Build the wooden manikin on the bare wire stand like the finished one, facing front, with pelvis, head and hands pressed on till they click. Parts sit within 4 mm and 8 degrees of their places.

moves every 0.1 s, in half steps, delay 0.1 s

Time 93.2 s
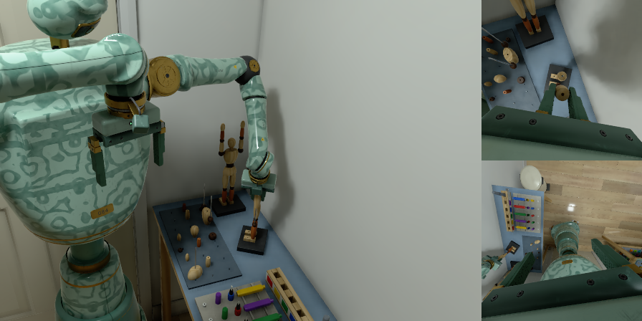C532 R454618419500600500427500432110e392567382 L527724553506592539599500484024e508615571

L500558500
L500564500
L500560500
L500544500
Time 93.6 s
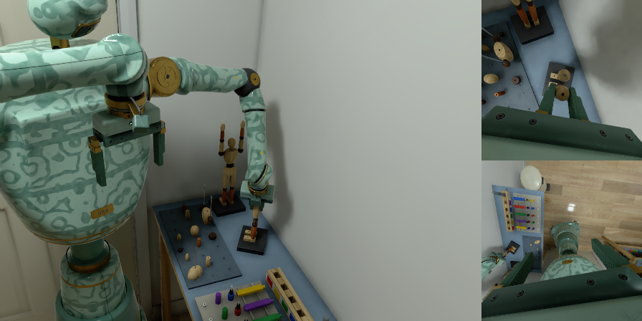C532 R454618419500600500427500432110e392567382 L527737553506592539599500484024e509625568

L500526500498500499510
L500512500500500500506
L500504500500500500500
hold
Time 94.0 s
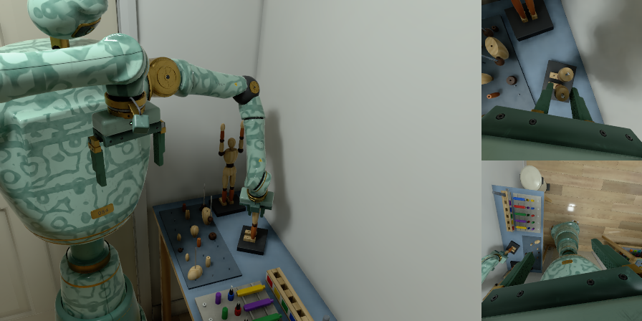C532 R454618419500600500427500432110e392567382 L527741553506592539599500484030e508628566

hold
hold
L500486500
L498468499500502500536
L490444493500506500500
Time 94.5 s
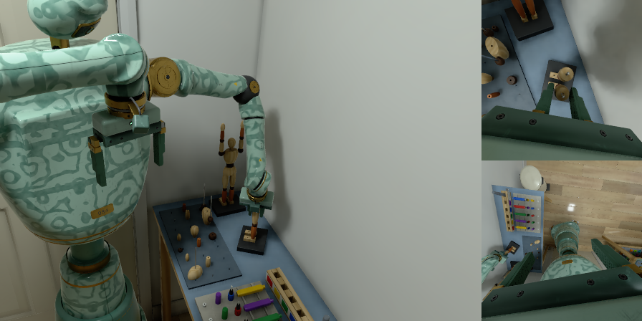C532 R454618419499600500427500432110e392567382 L527739553507592539599500484031e509626567

L482432484500512500500
L469442471503522500500
L459466458503530500500
L453488452503536500500
